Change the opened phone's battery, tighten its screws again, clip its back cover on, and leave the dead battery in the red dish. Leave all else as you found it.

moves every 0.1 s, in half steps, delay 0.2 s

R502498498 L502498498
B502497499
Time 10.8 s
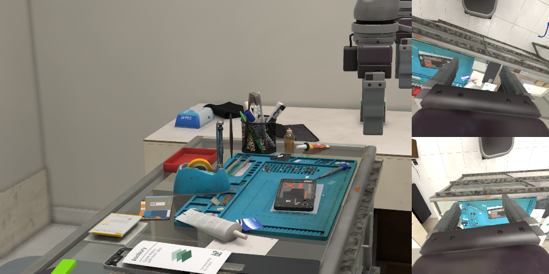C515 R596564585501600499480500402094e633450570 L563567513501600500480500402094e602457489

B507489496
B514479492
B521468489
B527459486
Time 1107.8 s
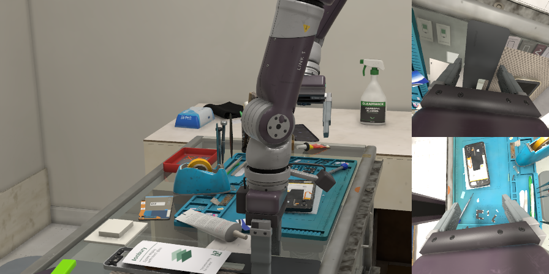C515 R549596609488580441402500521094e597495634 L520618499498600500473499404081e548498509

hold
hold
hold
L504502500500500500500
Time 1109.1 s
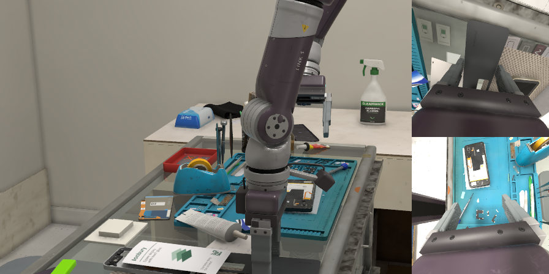C515 R549596609488580441402500520094e597495634 L520618499499600499473499404072e548498509

L504502502500500500495
L504500502500500500504
L504498500
L504496500
L504494502
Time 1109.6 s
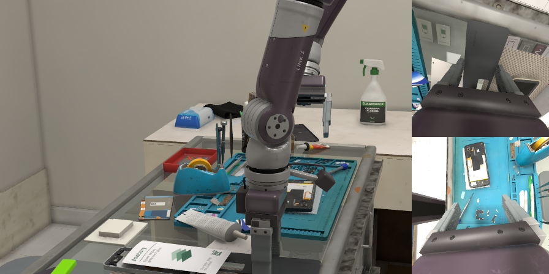C515 R549596609488580441402500520094e597495634 L520618499499600499473499404072e548498509

hold
hold
L502498500
hold
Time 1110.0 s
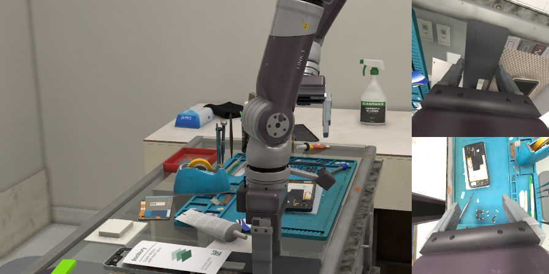C515 R549596609488580441402500520094e597495634 L520618499499600499473499404072e548497509

hold
L504496500
L508494501
L512494499
L516494498
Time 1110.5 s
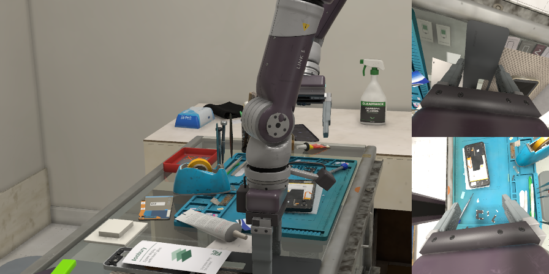C515 R549596609488580441402500520094e597495634 L520618499499600499473499404072e548497509

L519494496
L519494496
L519494496
L521496496
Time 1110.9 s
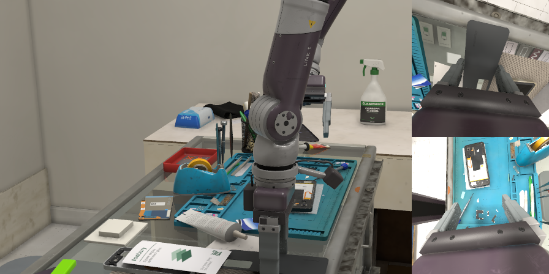C515 R549596609488580441402500520094e597495634 L523617498499600499473499404072e549495508

L523496496
L521496496
L517492496
L514488497
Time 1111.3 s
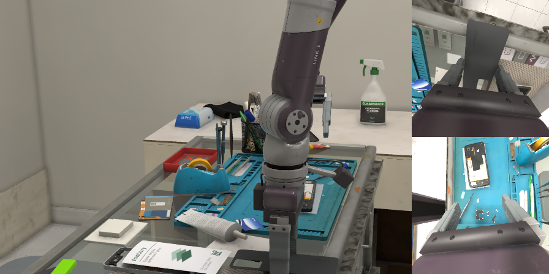C515 R549596609488580441402500520094e597495634 L527616497499600499473499404072e551494507

hold
hold
L504498502
hold
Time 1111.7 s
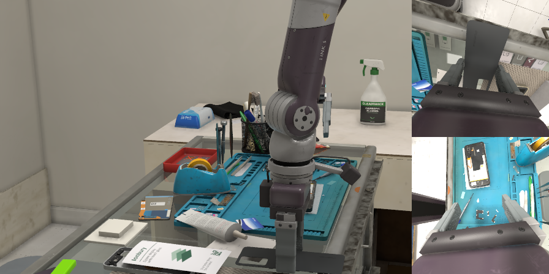C515 R549596609488580441402500521094e597495634 L528615496499600499473499404072e552493506

hold
L505480511500494500500
L507460527500484500500
L512450558502466500500
L515456586502450500500
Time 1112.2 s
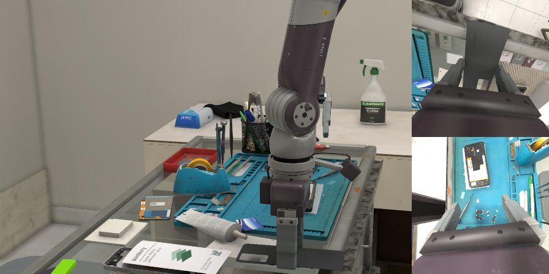C515 R548596609488580441402500520094e597495634 L529611499499600499478499402072e553489508

L517472604502438500500
L518488613504430500500
L520498617504428500500
L520500619504428500500
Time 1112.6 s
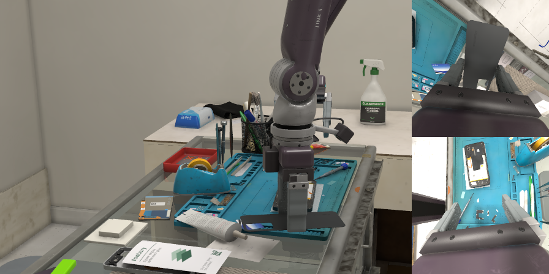C515 R549596609488580441402500520094e597495634 L532605518499600499520499402072e554482522

L522498619504428500500
L522498619504428500500
L522498619504430498500
L520500619504430498500
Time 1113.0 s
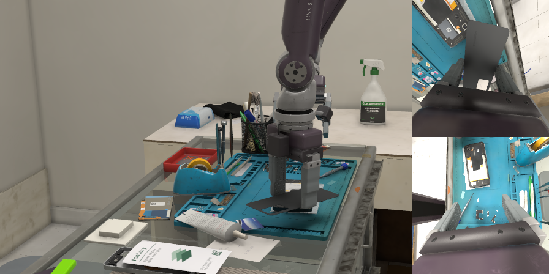C515 R549596609488580441402500520094e597495634 L536605542499600499566500425072e554481540

L519508607504436500500
R502498500 L517516590502444500500
L512524574502456500500
L510528557502466500500
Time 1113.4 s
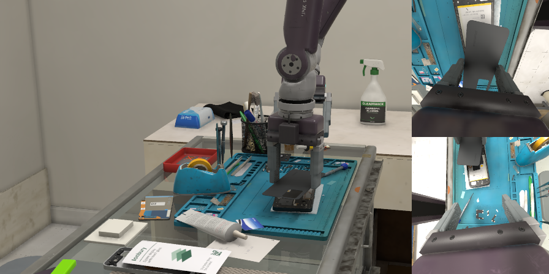C515 R549596610488580441402500520094e597495634 L540607563499600499593500462072e557482557

L506528535504478500500
L504524517502490500500
L504514504
hold
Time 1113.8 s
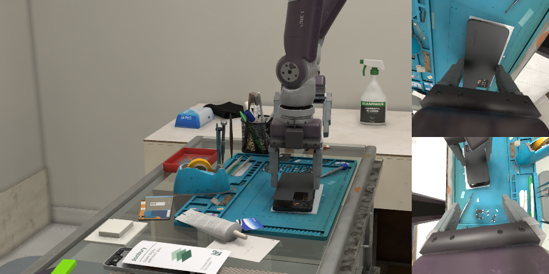C515 R549596610488580441402500521094e597495634 L541613572500600500598500478072e557488563

hold
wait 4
L500500498
hold
hold
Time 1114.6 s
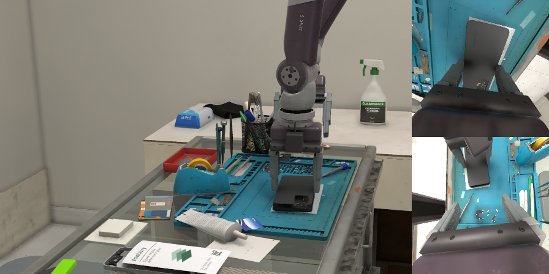C515 R549596610488580441402500521094e597495634 L541614572499600500598501478072e556489564

L502498498
hold
hold
L502498502
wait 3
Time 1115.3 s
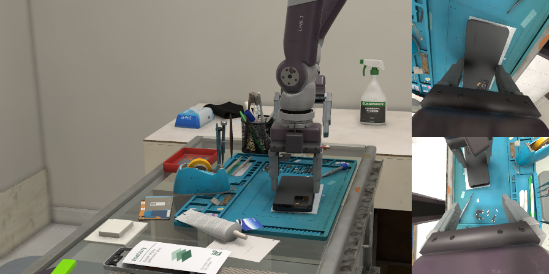C515 R549596610488580441402500521094e597495634 L541614572499600500598501478072e556489564

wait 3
L504498502
hold
hold
L502500500
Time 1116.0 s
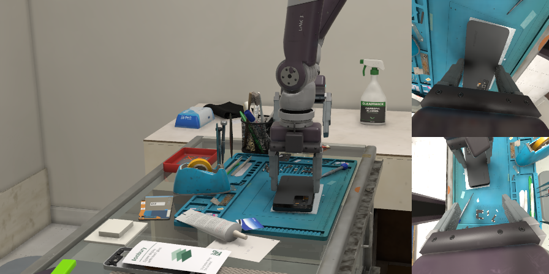C515 R549596610488580441402500520094e597495634 L541614572499600500598501478072e557489564

hold
hold
hold
hold
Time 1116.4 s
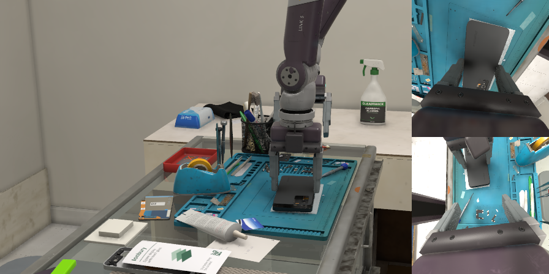C515 R549596610488580441402500520094e597495634 L541614572499600500598501478072e556489564

L502500498
L502502500
L502502500
hold
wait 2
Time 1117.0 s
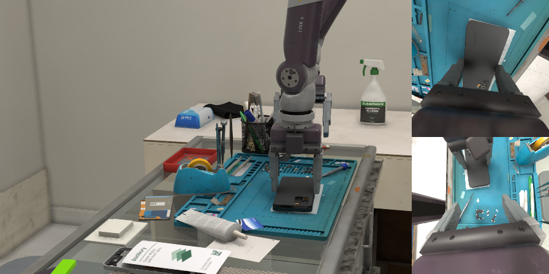C515 R549596610488580441402500521094e597495634 L541614572499600500598501478072e556489564

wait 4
L502498496498500502500
L501498494
L500498496498500502500
L502500498
hold
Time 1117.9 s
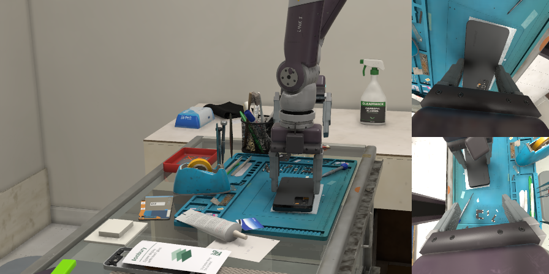C515 R549596610488580441402500520094e597495634 L541614572499600499598501478072e557489564

L502500500
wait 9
L502500498
hold
L502500498
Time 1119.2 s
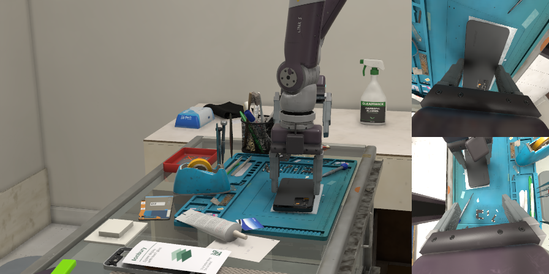C515 R549596610488580441402500520094e597495634 L541615572498600498598501478072e557490564

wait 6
L502500500
hold
hold
hold
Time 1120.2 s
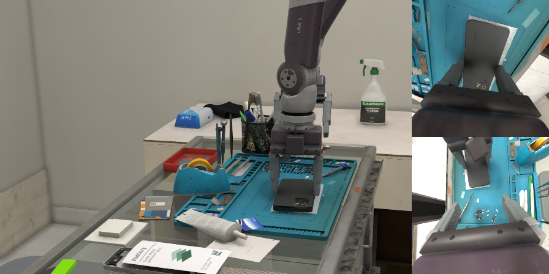C515 R549596610488580441402500520094e597495634 L541615572499600499598501478072e557490564

hold
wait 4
L500500498500500500510
L500500498500500500509
hold
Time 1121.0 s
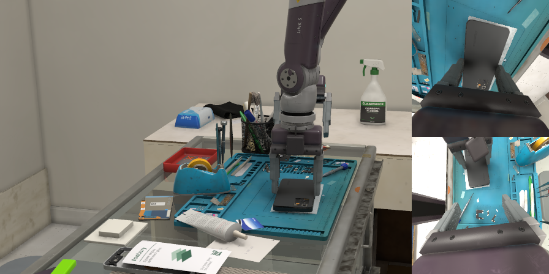C515 R549596610488580441402500521094e597495634 L541615571499600499598501478082e556490564

hold
L502496500
L502492500
L502490500
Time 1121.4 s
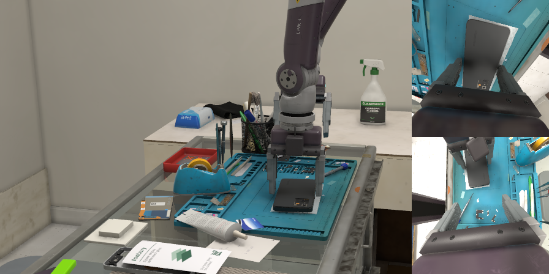C515 R549596610488580441402500520094e597495634 L541615571499600499598501478081e556490564

L502488500
L506486501500500496460
L512488505503500490460
L515492512506500485460
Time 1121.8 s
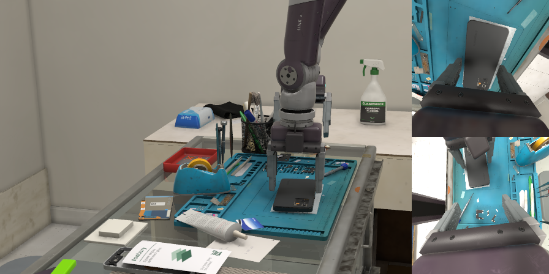C515 R549596610488580441402500520094e597495634 L541613572500600499598500478079e557488564

L518492516506500481460
L514492516506500483461
L509496509505500490500
L504500502
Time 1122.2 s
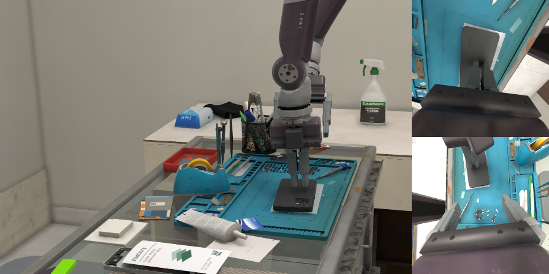C515 R549596610488580441402500521094e597495634 L544611574511599502597489478000e556488564

hold
hold
L502504498
L502508498
L502508500
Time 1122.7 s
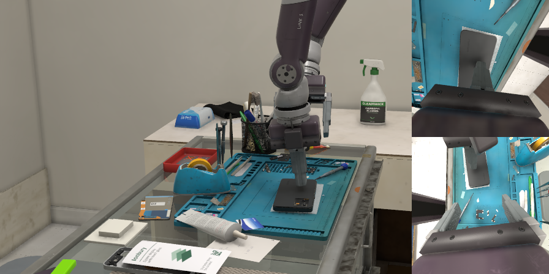C515 R549596610488580441402500521094e597495634 L544612575513599503597488478000e555489563

L502506500
L502506500
L502506498
L502504498
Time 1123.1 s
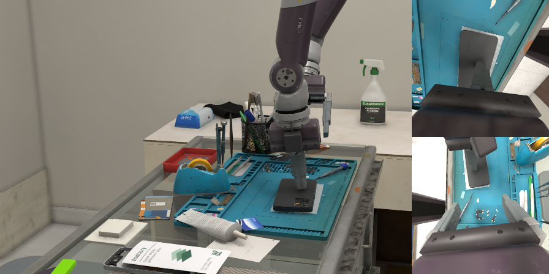C515 R549596610488580441402500521094e597495634 L544614575513599503597488478000e555490564

L502504500
L502506500
hold
L502506498
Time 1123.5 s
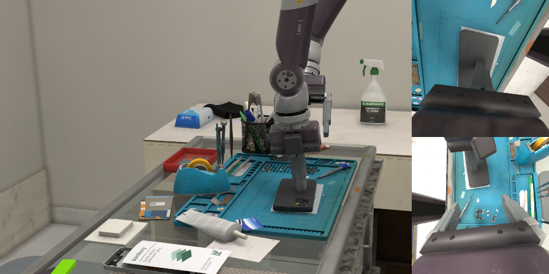C515 R549596610488580441402500520094e597495634 L544614575513599503597488478000e554491564

hold
L502502500
L502498500
L502494498
L502492498
L502490500
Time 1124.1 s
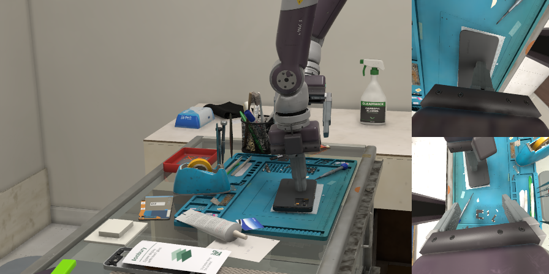C515 R549596610488580441402500520094e597495634 L544614575513599503597488478000e555491564

L504492500
hold
hold
hold
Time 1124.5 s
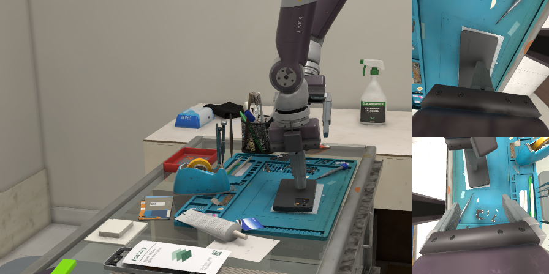C515 R549596610488580441402500521094e597495634 L544613575513599503597488478000e555489564

L500478498
L501456492500504502500
L495436471501520506500
L488426446501538508540
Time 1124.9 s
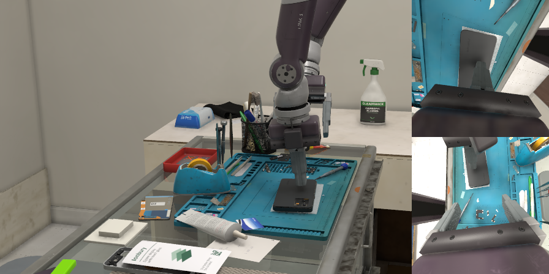C515 R548596610488580441402500520094e597495634 L544609574512599503597489477000e556485563

L482426424501554510540
L479434413501562512540
L479440413499562512540
L482448424497556512540
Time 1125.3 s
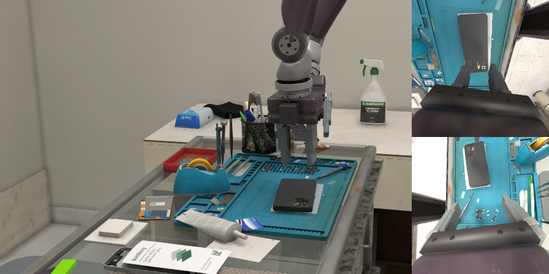C515 R549596610488580441402500520094e597495634 L541594561505600502584497445052e562472551

L486462444497542508514
L492474463497528506500
L496486481
hold
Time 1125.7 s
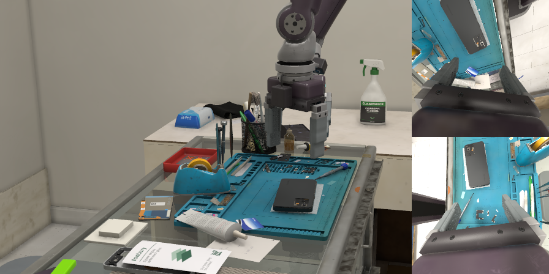C515 R549596609488580441402500520094e597495634 L537586549499600501562501422094e566465542

L502498498498500500500
hold
hold
L502500500
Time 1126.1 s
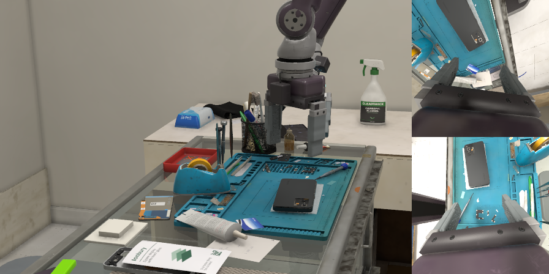C515 R549596610488580441402500520094e597495634 L537585548499600500561501421094e566465542

hold
hold
hold
hold
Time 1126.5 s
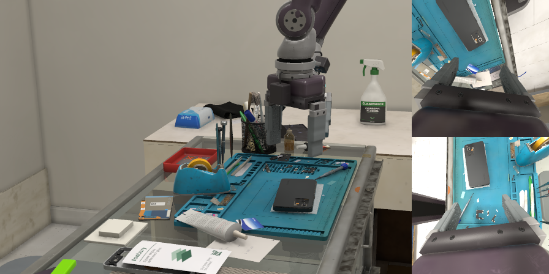C515 R549596609488580441402500520094e597495634 L537586548499600500561501421094e566465542

hold
hold
hold
hold
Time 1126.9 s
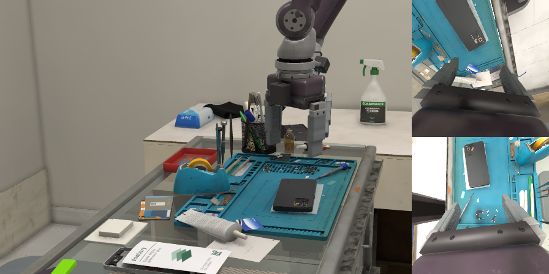C515 R549596609488580441402500520094e597495634 L537586548499600500561501421094e566465542

hold
hold
hold
hold
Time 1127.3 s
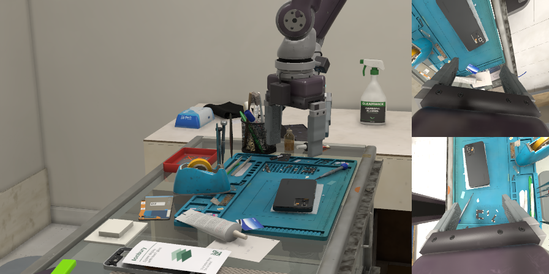C515 R549596609488580441402500521094e597495634 L537586548499600500561501421094e566465542

done
